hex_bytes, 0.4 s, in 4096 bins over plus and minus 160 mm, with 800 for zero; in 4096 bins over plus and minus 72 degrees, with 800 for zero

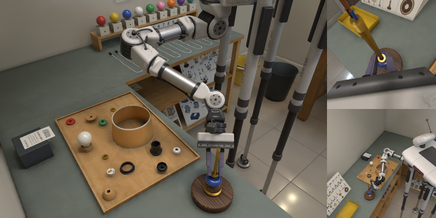R 144 646 506, -5 69 -72, -100 1 8, 23. Base. Camera 762, -2 61 79, 100 3 0

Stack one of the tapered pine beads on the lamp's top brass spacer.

8008008008038028006A8800800800
